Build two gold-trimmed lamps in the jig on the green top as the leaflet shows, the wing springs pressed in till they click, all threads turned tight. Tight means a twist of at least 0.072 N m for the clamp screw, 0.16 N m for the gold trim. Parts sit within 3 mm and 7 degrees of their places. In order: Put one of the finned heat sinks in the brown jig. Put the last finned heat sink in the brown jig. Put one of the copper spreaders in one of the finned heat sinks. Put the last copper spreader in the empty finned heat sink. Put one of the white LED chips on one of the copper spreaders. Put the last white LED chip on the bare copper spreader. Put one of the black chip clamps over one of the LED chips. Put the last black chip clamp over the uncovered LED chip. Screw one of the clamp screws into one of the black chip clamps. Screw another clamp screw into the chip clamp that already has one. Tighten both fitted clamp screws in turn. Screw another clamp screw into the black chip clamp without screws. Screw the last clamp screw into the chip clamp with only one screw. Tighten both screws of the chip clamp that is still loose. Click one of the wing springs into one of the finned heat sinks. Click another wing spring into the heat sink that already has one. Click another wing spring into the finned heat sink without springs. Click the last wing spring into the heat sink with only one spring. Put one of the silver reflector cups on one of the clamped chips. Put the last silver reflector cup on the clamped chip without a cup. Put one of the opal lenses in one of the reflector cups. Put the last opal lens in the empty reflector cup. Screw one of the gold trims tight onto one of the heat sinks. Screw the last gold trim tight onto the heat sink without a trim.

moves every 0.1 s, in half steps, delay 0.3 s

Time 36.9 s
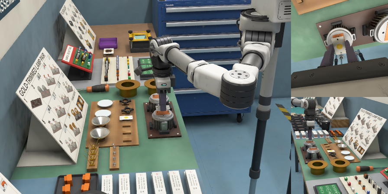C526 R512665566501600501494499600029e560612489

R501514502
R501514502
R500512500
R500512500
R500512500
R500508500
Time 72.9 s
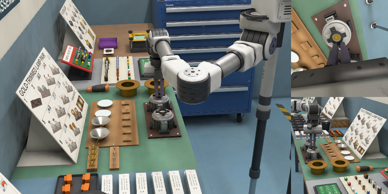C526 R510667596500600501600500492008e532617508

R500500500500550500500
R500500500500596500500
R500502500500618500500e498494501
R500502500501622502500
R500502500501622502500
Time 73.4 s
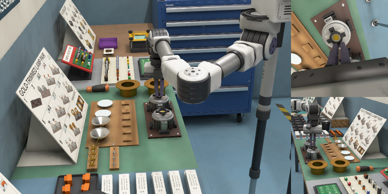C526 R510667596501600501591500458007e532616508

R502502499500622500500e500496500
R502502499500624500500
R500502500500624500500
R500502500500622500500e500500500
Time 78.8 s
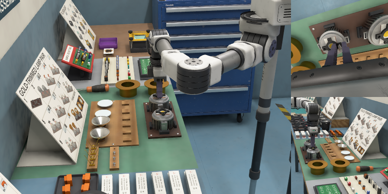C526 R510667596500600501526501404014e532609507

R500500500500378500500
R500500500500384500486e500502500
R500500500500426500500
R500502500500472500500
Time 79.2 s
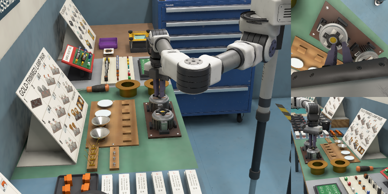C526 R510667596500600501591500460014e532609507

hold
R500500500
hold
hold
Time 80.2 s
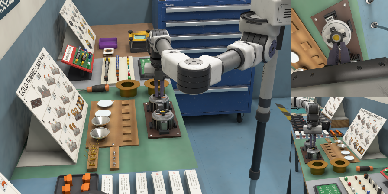C526 R510667596500600501599500486008e532610507

R500500500500622500500
R500500500501622502500
R500500500501622502500
R500500500500624500500
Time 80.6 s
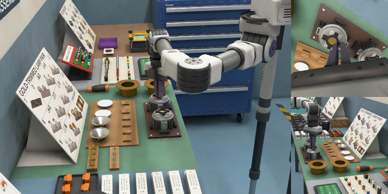C526 R510667596501600501555500416008e532609507

R500500500500624500500
R500500500500622500500
R500500500500622500500
R500500500500624500500
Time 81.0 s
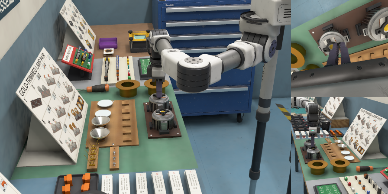C526 R510667596500600501458501409008e532609507

R500500500502624499500
R500500500502622499500
R500500500500622500500
R500500500501622502500
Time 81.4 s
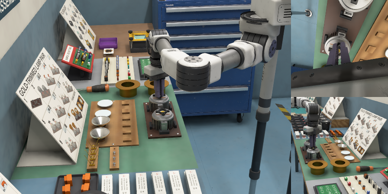C526 R510667596500600500406500465008e532608507

R500500500500624500500
R500500500500624500500
R500500500500622500500
R500500500500622500500
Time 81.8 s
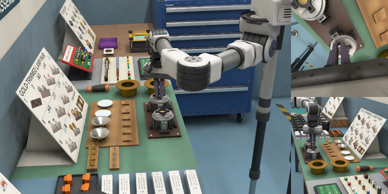C526 R510667596500600501414500551008e532608507

R500500500500622500500
R500500500500624500500
R500500500500624500500
R500500500500622500500
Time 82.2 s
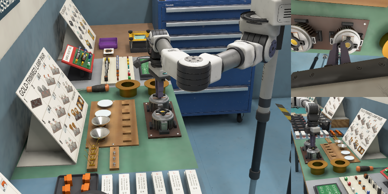C526 R510667596500600501486499599008e532608507

R500502500501622502500
R500502500501614502510
R500502500500574500506
hold
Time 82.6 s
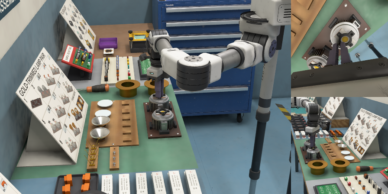C526 R510667596500600501577499564008e532608507

R500500500500504500500
hold
R500500500
hold
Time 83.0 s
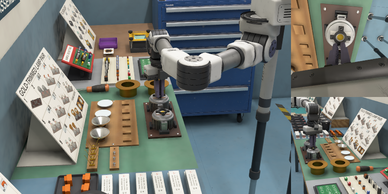C526 R510667596500600501593499536014e532608507

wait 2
R500500500500450500500
R500500500500402500500
R500500500500380500500
R500500500500378500500
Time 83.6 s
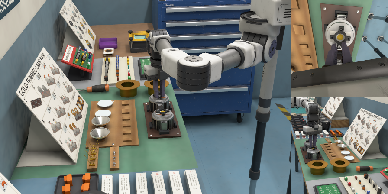C526 R510667596500600501592499539014e532608507

R500500500499376498500
R500500500499376498500
R500500500500378500500
R500500500500378500500
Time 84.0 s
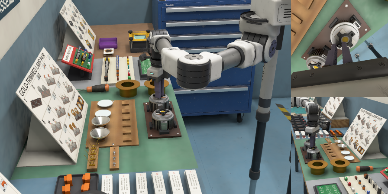C526 R510667596500600501529499596014e532606507

R500500500500376500500
R500500500500376500500
R500500500500378500500
R500500500500378500500
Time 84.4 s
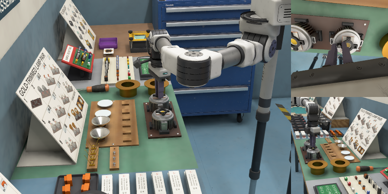C526 R510667596500600500443500582014e532604508

R500500500500378500500
R500500500502378499500
R500500500502376499500e498574495
R500500500500376500500
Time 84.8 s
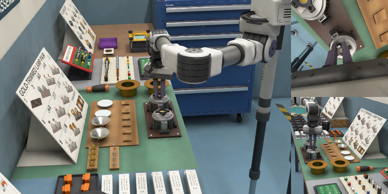C526 R510667596500600500400500496014e532601508

R500502500500376500500
R500500500497378499500e497502503
R501498502499378498500
R500500500500378500500
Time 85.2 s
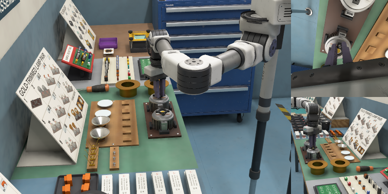C526 R510668596500600501432501426014e532610507

R500502500500378500500
R500500500500376500500
R500500500500376500500
R500500500499378498500e498502501
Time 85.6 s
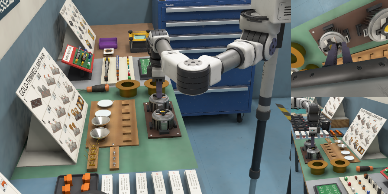C526 R510668596500600501515501401014e532610507

R500500500499378498500
R500498500500386500486
R500500500500426500500
hold
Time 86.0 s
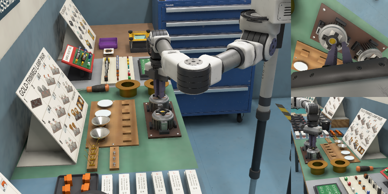C526 R510667596500600501592500460014e532610507

hold
R500500500500500500500
hold
hold
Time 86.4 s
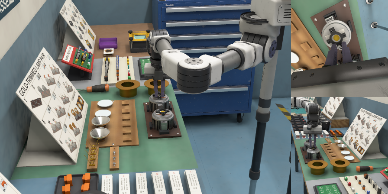C526 R510667596500600501600500491008e532609507

hold
R500500500500508500500
R500500500500550500500
R500500500500596500500
R500500500500618500500
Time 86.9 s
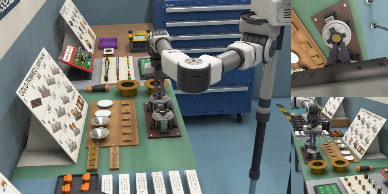C526 R510667596500600501600500491008e532609507

R500500500500622500500
R500500500501622502500
R500500500501622502500
R500500500500622500500
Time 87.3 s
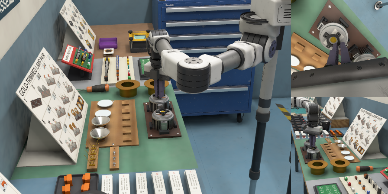C526 R510667596501600501572500430008e532609507

R500500500500624500500
R500500500501624502500
R500500500503622501500
R500500500500622500500
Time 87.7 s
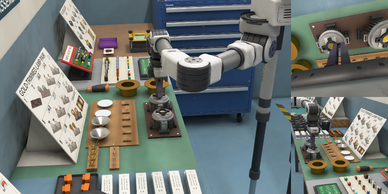C526 R510667596501600500491500400008e532608507

R500500500500622500500
R500500500500624500500
R500500500500624500500
R500500500500622500500
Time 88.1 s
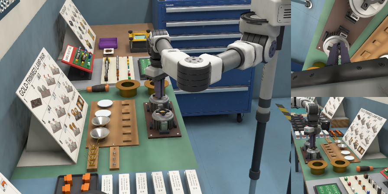C526 R510668596500600500416500445008e532608507

R500500500500622500500
R500500500500622500500
R500500500500624500500
R500500500500624500500
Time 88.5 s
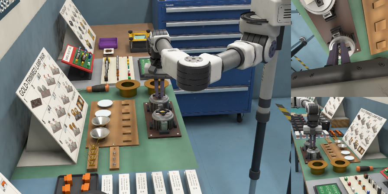C526 R510668596500600501409500541008e532608507

R500500500500622500500
R500500500500622500500
R500500500500624500500
R500502500500624500500
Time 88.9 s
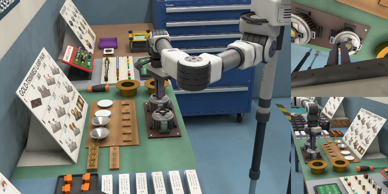C526 R510668596500600501465499594008e532608507

R500502500500622500500
R500502500500622500500
R500502500500616500510
R500502500500574500506
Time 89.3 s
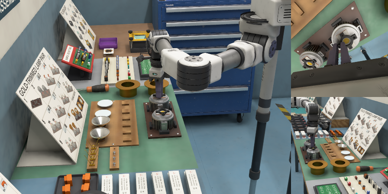C526 R510668596500600501551499586008e532608507

R500502500500528500500
hold
hold
hold
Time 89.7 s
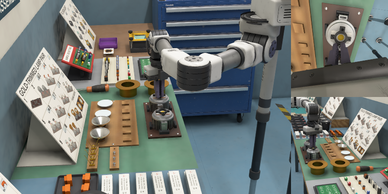C526 R510668596500600501593499536018e532608507

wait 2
R500502500500454500500
R500502500500406500500
R500502500499386498500
R500502500499386498500
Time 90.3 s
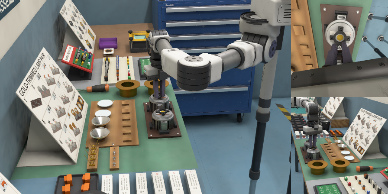C526 R510668596500600501592499539014e532608507

R500502500500386500500
R500502500500386500500e502498499
R499502498499386498500
R499502498499386498500e499498503
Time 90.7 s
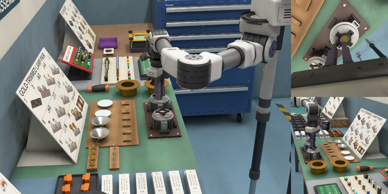C526 R510668596501600501536499593014e532606507

R500502500500384500500
R500502500500386500500
R500502500499386498500e500496500
R500502500499386498500
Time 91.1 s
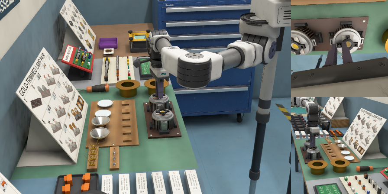C526 R510668596500600501455499589014e532605507

R500502500500386500500e500498500
R499502498500386500500
R499502498499386498500
R500502500499386498500
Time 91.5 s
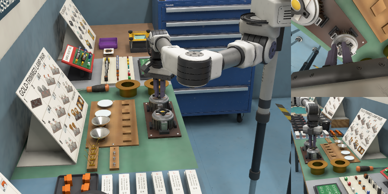C526 R510668596501600501404500526014e532604507

R500502500500386500500
R499502498498384501500e500496500
R500502500499384498500
R500502500499386498500
